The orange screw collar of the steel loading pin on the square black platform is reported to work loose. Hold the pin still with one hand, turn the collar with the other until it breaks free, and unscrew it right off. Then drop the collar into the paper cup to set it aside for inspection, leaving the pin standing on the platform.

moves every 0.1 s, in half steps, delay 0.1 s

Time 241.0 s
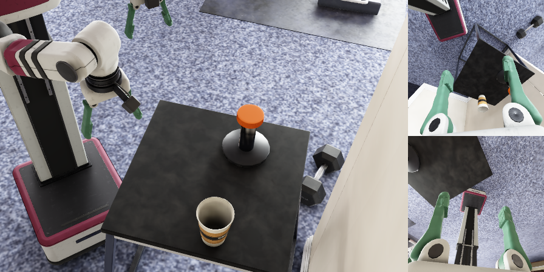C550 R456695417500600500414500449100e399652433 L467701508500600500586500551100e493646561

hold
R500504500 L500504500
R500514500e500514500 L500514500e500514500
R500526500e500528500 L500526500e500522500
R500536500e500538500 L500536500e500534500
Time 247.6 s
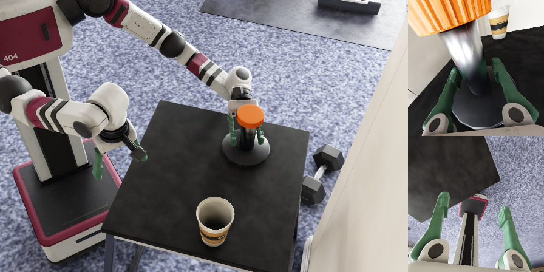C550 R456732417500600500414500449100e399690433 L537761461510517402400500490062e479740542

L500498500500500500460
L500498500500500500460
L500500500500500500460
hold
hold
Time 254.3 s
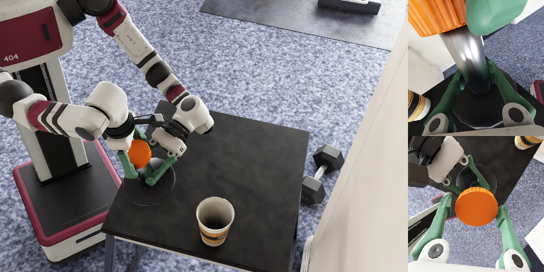C550 R465731423517598511489513401088e399693434 L466751423443536426423507563039e471746514

R497498503500500500460
hold
R497496501500500500460
R497498501500500500460
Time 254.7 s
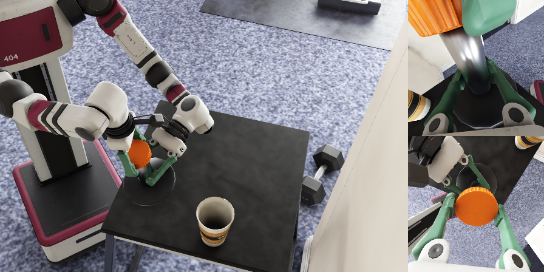C550 R465731423517598511489513401074e399693434 L466751423443536426423507563039e471746514

R497498501498500499490
R497498503498500499490 L497494503
R497498503500500500490 L497494503501502498500
hold
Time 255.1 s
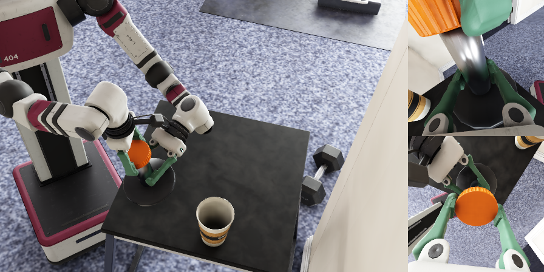C550 R465731423517598511489513401073e399693434 L466751423443536426423507563039e471746514

hold
hold
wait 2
R497496501496490498500
R497496501494480498500
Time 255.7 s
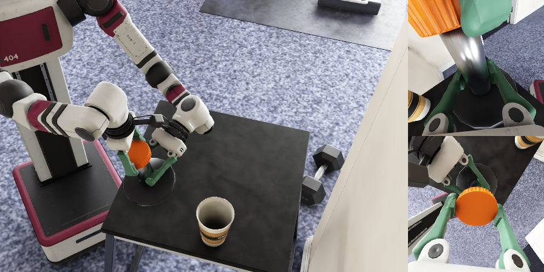C550 R465731423517598511489513401072e399693433 L466751423443536427423507563039e471746514

R497498503493468495500 L498494506500502500500
R498496504492454494500
R499496502488430493500 L498494504
R497496501483410489500
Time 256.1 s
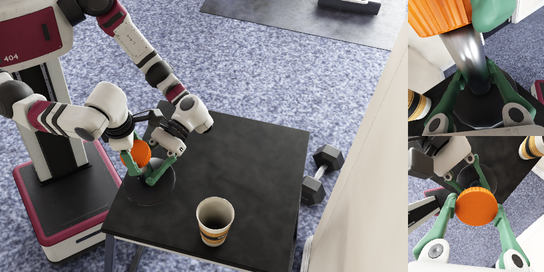C550 R465731423517598511511509401072e399693434 L466751423444536426422507562038e471746515

R497496503481402488500
R497496503483402489500
R497496503483402489500
R497496503483402489500
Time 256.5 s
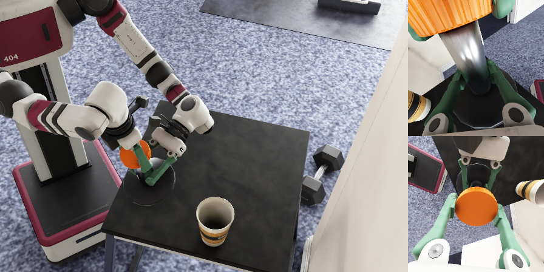C550 R465731423517598510574494433072e399693433 L466751423443536427423508564038e471746514

R497498503483402489500
R496498505483402489500
R496496505483402489500
R496496505482402490500
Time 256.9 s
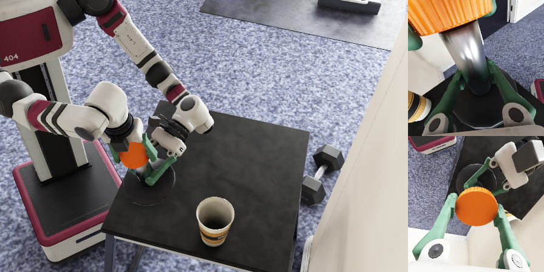C550 R465731423518598510598482504072e399693433 L466751423443537427424508564038e471746514

R496496505482402490500
R494498504485402489500
R495498502485402489500
R495498502482402490500
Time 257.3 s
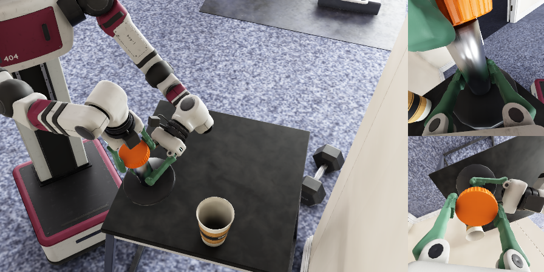C550 R465730423518598510566480572072e399693433 L466751423443537427424509564038e471746514

R495496502482402490500
R494496504482404490500
R494496504483404489500
R495498502485402489500
